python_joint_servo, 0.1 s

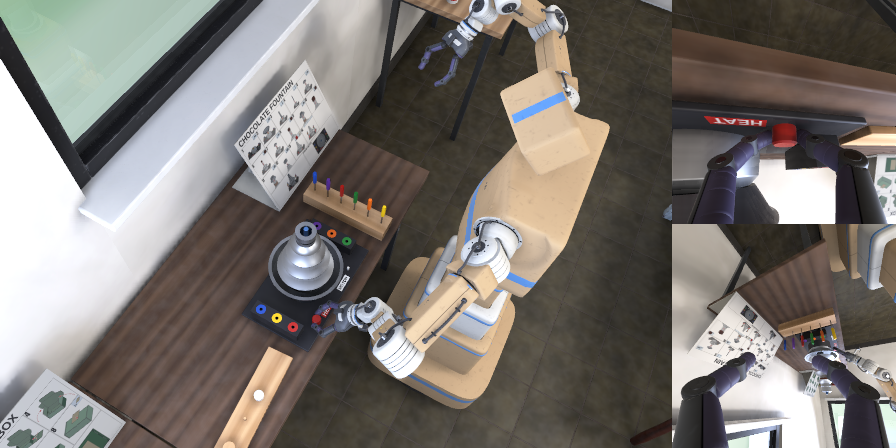R joints 95 70 -58 110 -83 25 -9, 401 -300 375, 32 55 -77, -86 50 0, 65, tips 0 -41 146, 0 40 147. L joints 55 71 -122 112 28 -49 3, 370 450 27, 68 18 -71, -25 97 0, 23, tips 0 21 145, 0 -19 146. Torso joints 541. Base. Camera 103 993 1647, 20 -46 -87, -88 -48 5
right.servo_j([1.653, 1.219, -1.021, 1.923, -1.446, 0.428, -0.165])
right.gripper.move(0.065)
right.move_thumb(0.000, -0.041, 0.146)
right.move_index(0.000, 0.040, 0.147)
left.servo_j([0.961, 1.246, -2.127, 1.952, 0.484, -0.848, 0.048])
left.gripper.move(0.023)
left.move_thumb(0.000, 0.021, 0.145)
left.move_index(0.000, -0.019, 0.146)
torso.move(0.541)
base.move(0.000, 0.000, 0.000)

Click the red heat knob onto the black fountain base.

right.servo_j([1.653, 1.222, -1.019, 1.928, -1.446, 0.430, -0.162])
right.gripper.move(0.066)
right.move_thumb(0.000, -0.042, 0.146)
right.move_index(0.000, 0.041, 0.147)
left.servo_j([0.971, 1.282, -2.124, 1.996, 0.480, -0.852, 0.027])
left.gripper.move(0.034)
left.move_thumb(0.000, 0.029, 0.144)
left.move_index(0.000, -0.028, 0.146)
